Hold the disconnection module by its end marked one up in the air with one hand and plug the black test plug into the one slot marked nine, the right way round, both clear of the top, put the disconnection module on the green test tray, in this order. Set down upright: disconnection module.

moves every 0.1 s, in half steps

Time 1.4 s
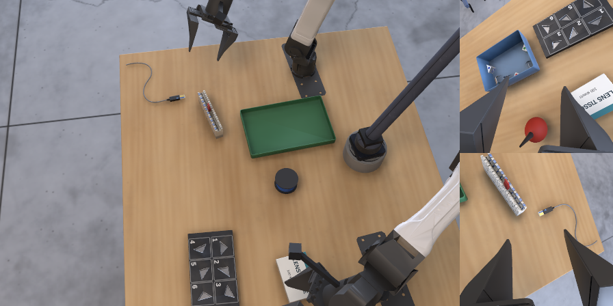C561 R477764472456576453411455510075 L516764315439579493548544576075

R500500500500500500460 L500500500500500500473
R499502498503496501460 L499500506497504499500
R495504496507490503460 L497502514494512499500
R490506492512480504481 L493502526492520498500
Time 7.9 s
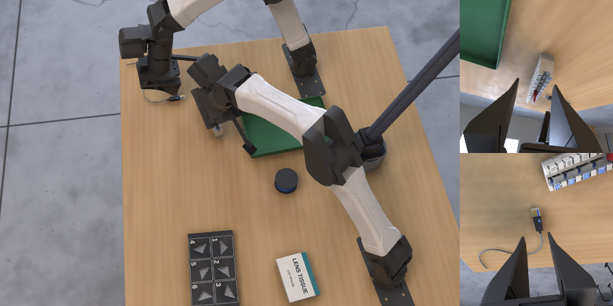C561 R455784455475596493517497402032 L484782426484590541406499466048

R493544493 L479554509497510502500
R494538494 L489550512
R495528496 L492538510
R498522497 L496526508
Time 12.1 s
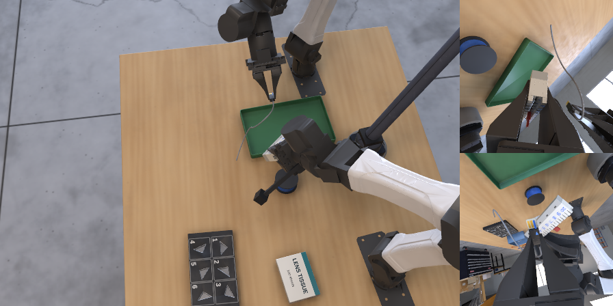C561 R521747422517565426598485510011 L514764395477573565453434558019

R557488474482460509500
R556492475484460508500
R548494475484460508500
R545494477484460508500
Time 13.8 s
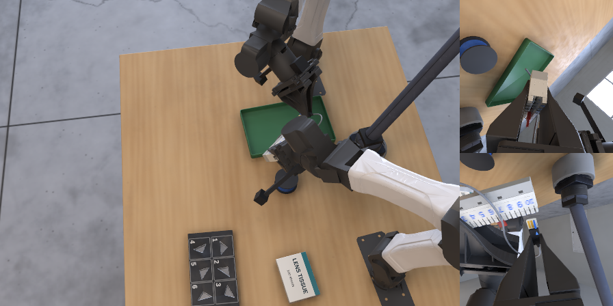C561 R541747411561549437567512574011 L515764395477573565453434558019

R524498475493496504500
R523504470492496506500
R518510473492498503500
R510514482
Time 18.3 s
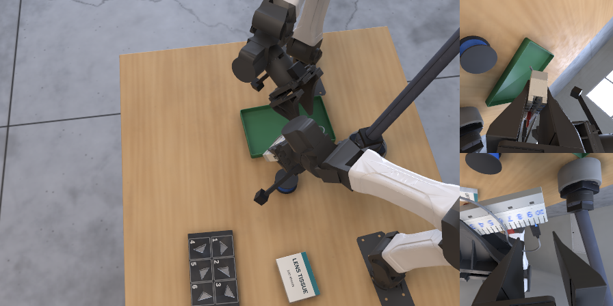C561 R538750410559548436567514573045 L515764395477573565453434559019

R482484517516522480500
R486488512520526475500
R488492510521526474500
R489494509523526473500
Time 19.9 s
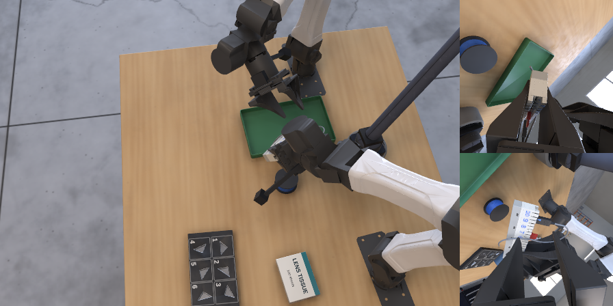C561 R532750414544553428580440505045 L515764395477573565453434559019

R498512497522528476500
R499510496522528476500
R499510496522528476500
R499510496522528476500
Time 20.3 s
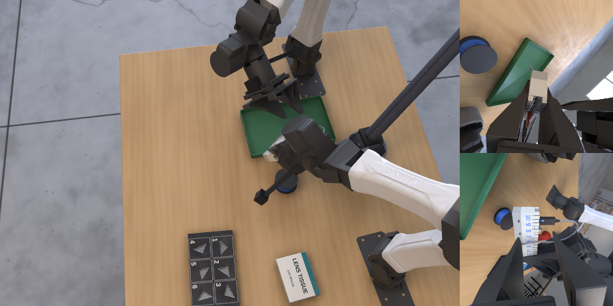C561 R532751414540556428568429483045 L515764395477573565453434559019

R499510496522526476500
R499508496521524477500
R501508494518522481500
R501506497514518486500
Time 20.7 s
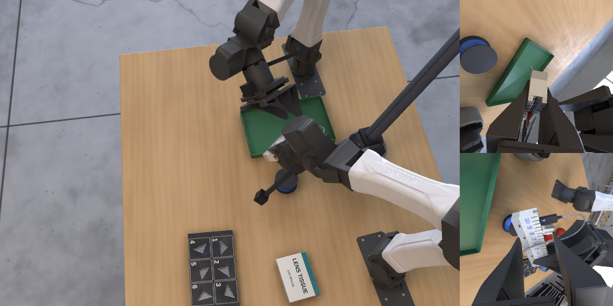C561 R532753413538560430554424464045 L515764395477573565453434559019

R499506498511512491500
R499504498506508494500
hold
hold
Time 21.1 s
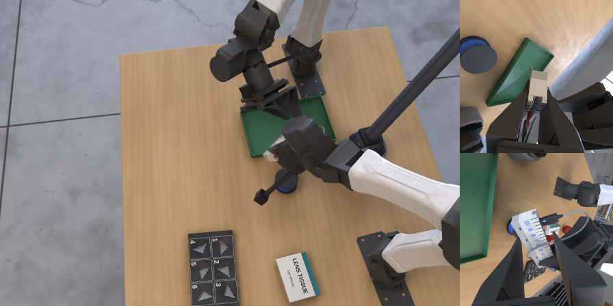C561 R533753413537561430547423458045 L515764395477573565453434559019

hold
R500502500501500502530
R501502497498500501500
R504504495
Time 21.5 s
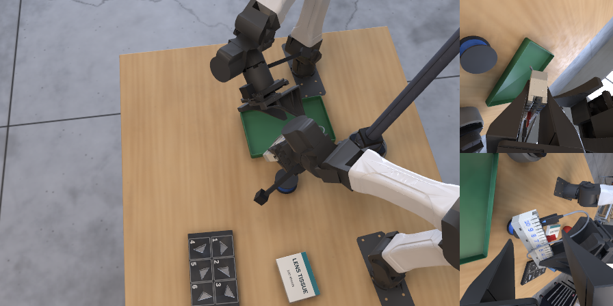C561 R533753413537561430548423458075 L515764395478573565453434559019

R506506491
R510510486498500501500
R515514483
R512516482
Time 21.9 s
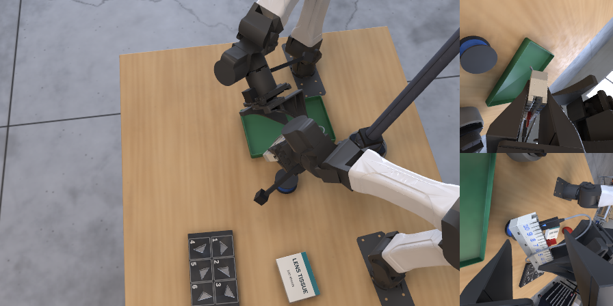C561 R535755410537560429548422459075 L515764395478573565453434559019

R510516482
R505514485
R503510491
R501506494
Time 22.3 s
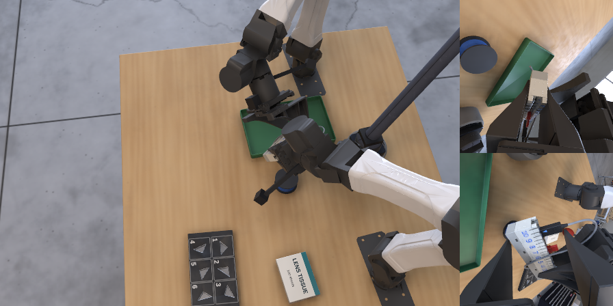C561 R536757408537560429548422459075 L515764395478573565453434559019

R501504497
hold
hold
R499502498502500499483
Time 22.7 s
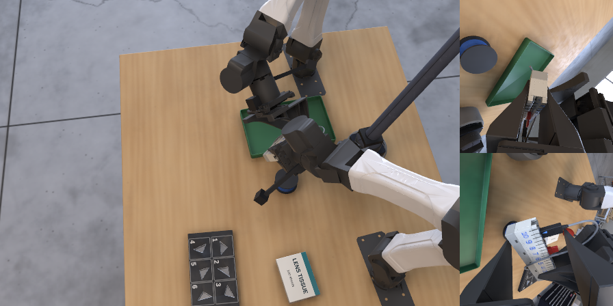C561 R536757407537560429548422459074 L515764395478573565453434559019

hold
hold
hold
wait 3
R499498498498500501514
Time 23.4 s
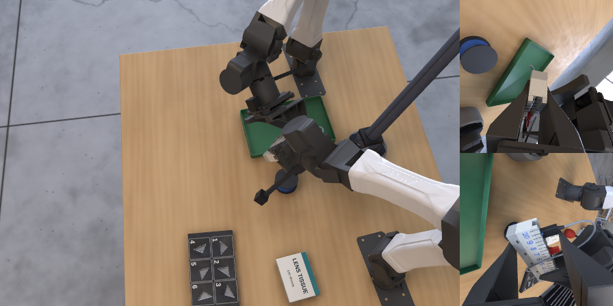C561 R536758407538561430548423458061 L515764395478573565453434559019

hold
hold
hold
hold
R498496504
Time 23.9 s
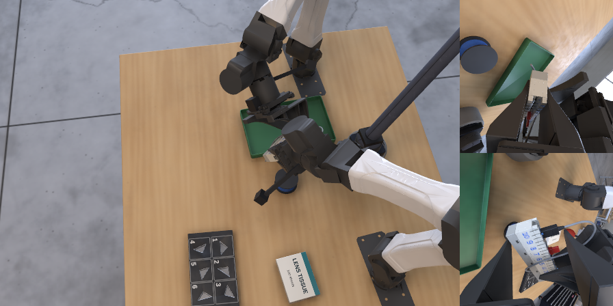C561 R536758407537561430548423459075 L515764395478573565453434559019

R493490512
R488482522
R477476534 L499498506500500500500
R464472550 L500504514497502495500
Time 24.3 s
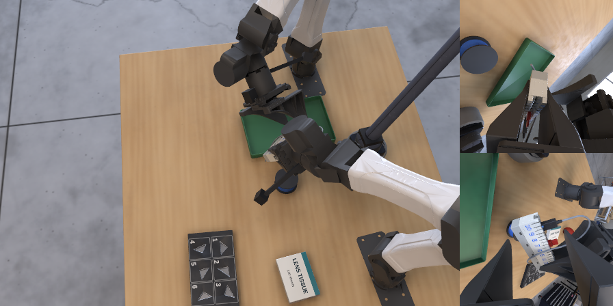C561 R533755412537561430548423458075 L515764396478573564453434559019

R450470559499504498500 L503510527491502487500
R446474560500512493500 L510518541487504477500
R444480554500522488500 L515522552484504472500
R446486545500530486500 L519522557480504470500
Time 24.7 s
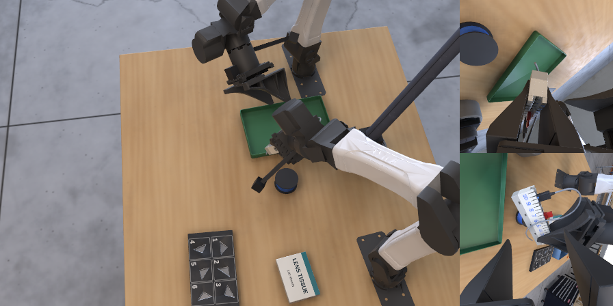C561 R523751423533560427541421454075 L517768403491581557446447566019

R445488541500534486500 L520520559479504468500
R447490540501536483500 L520520559481504467500
R447490540501536483500 L517520558481504467500
R447492540501536483500 L516522557481504467500
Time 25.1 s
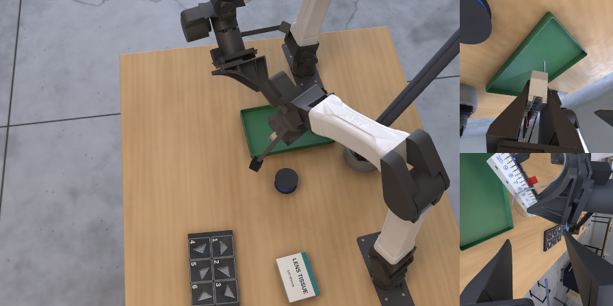C561 R513750431522558422521419445075 L520771413510589545440469574019

R445494541501536483500 L516524554481504467500
R445494541501536483500 L519530547481504467500
R445494541500536481500 L516534539482504469500
R447492542498538482500 L513534530483504471500
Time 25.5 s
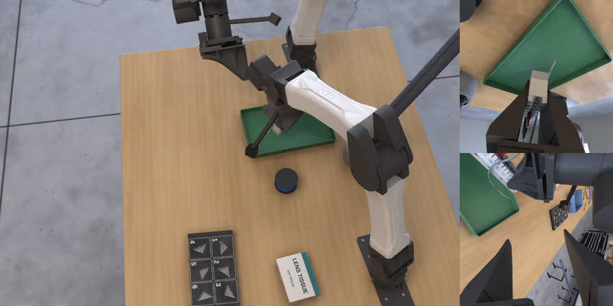C561 R503749439510558419499419442075 L523777421528590533438491578019

R447492542500538481500 L510534522486502476500
R445494541501536483500 L507536514
R447494540501534483500 L504532509
R455494537499532484500 L503520508
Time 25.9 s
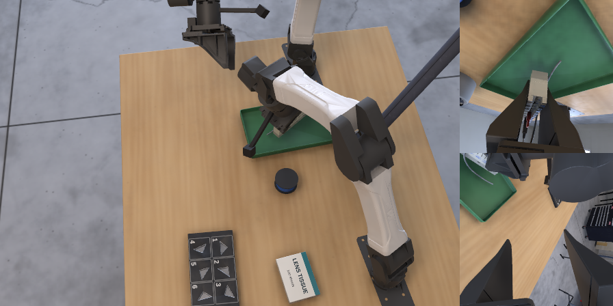C561 R493748447497558419478420444075 L524783423536589528439500579019

R463496531500528486500
R472496523501522490500
R482496517500514493500
R489498509
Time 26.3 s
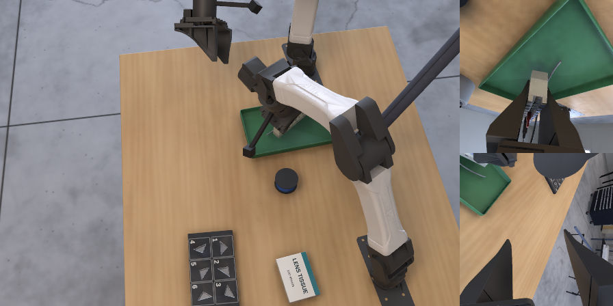C561 R488748451491558419467422447075 L524783423535589528439500579019

hold
R498500501
hold
L501506502499500498500
L500520500498500501500
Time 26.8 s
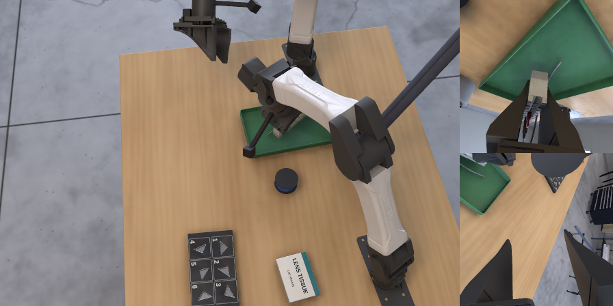C561 R488748452491558419467422447075 L524784423536589527439500579019

L500528500497500502500
L500530500
L500526500498498501500
L500520500
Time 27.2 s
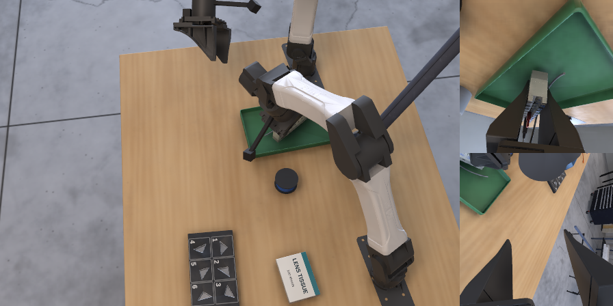C561 R488748452491558419467422447075 L524789423534590526439500579019

L500514500
L500510500
hold
hold
L498506497497500502513
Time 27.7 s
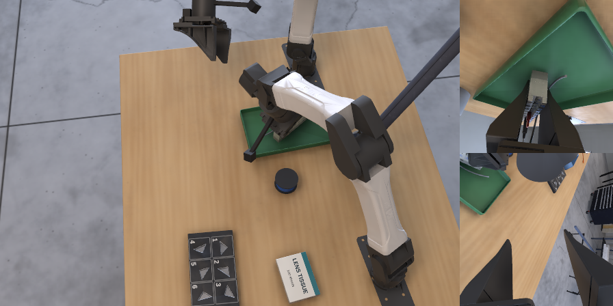C561 R488748452491558419467422447075 L524789424535590528439500579019

hold
hold
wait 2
L498504497
L495504496
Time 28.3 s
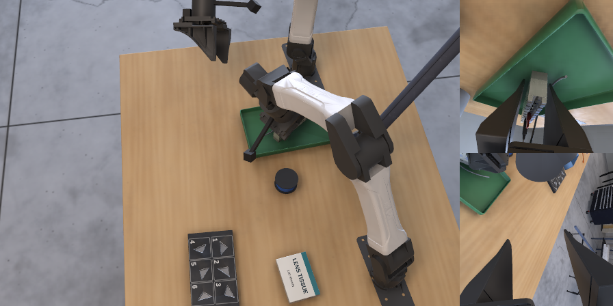C561 R488748452490558419467422447075 L524789423534590527439500579032

L492498491
L487488487
L478478478
L469468470
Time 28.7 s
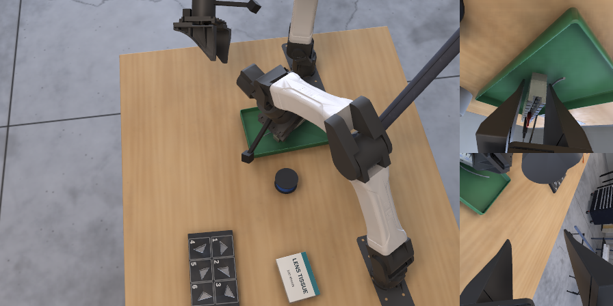C561 R488748452490558419467422447075 L522788421535590526438501579032

L459458463
L452450460
L455444460
L462444465
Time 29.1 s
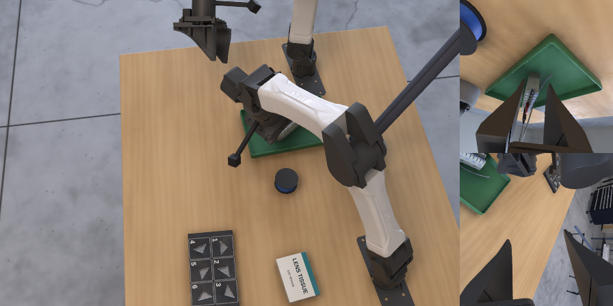C561 R488748452490558419467422447075 L514780415534590526438501579032

L474454474
L482462483
L489476491
hold
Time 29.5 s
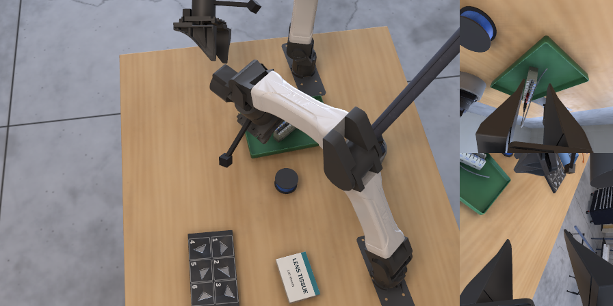C561 R488748452490558419467422447075 L510772411534590527438500579032

hold
hold
hold
hold
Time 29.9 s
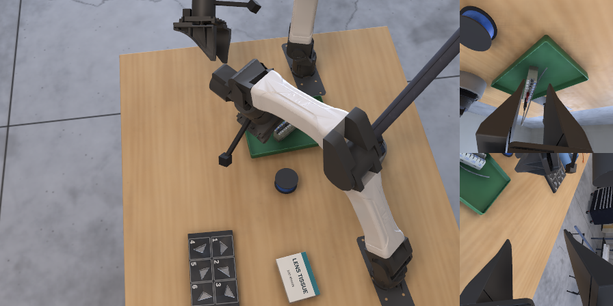C561 R488748452490558419467422447075 L510772411534590527438500579032

hold
hold
hold
hold
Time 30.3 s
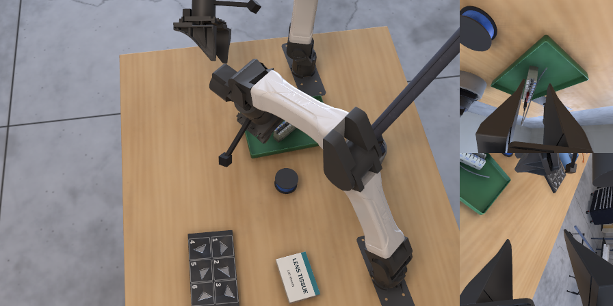C561 R488748452490558419467422447075 L510772411534590527438500579032

done
